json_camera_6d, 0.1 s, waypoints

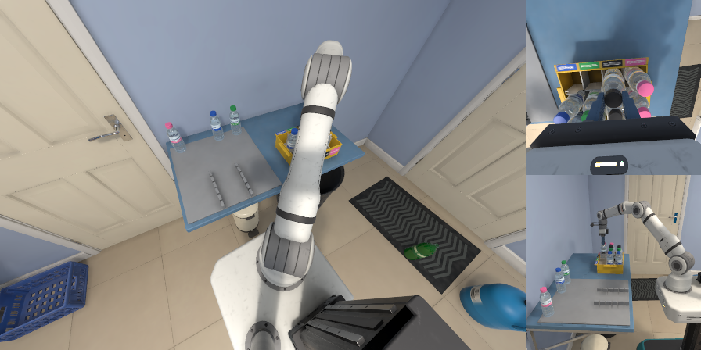R 236 -315 851, 0 60 80, 89 -36 27, 31. Base. Camera 692, 0 -60 -80
{"arm": {"position": [0.236, -0.315, 0.851], "rotation": [-0.451, -0.717, 0.531, 0.892, -0.361, 0.271], "gripper": 0.031}, "base": [0.000, 0.000, 0.000]}

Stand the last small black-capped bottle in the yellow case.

{"arm": {"position": [0.236, -0.302, 0.869], "rotation": [-0.450, -0.718, 0.530, 0.893, -0.357, 0.275], "gripper": 0.018}, "base": [0.000, 0.000, 0.000]}
